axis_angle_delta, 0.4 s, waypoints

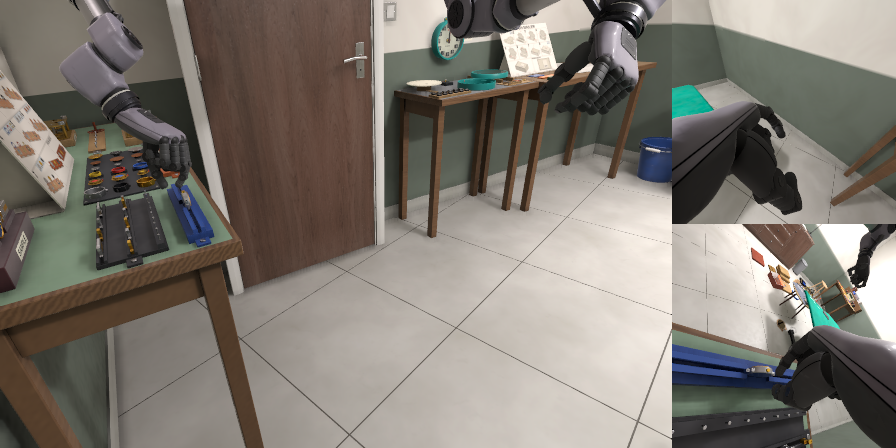R 295 -456 937, 19 -11 -98, 33 94 -4, 3, tips 15 34 124, 22 60 125, 5 43 74, -11 40 66, -27 38 60. L 608 107 1056, -28 -57 -77, -93 35 7, 32, tips 15 -14 109, 24 -79 111, 5 -43 74, -11 -40 66, -27 -38 59. Base. Camera 1064 -370 1197, -85 26 -47, 32 94 -6

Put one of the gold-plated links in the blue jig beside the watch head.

right position: 1.4 -2.0 0.4; rotation: -0.24 0.19 -0.95 24.4; gripper: 0.0; thumb: 0.1 0.4 -0.1; index: 0.0 -0.4 -0.1; middle: 0.0 0.1 -0.2; ring: 0.0 0.0 -0.1; little: 0.0 0.0 -0.1
left position: 0.0 0.0 0.0; rotation: -0.73 0.68 -0.06 0.1; gripper: 3.2; thumb: 0.0 0.0 0.0; index: 0.0 0.0 0.0; middle: 0.0 0.0 0.0; ring: 0.0 0.0 0.0; little: 0.0 0.0 0.0
base: 0.0 0.0 0.0
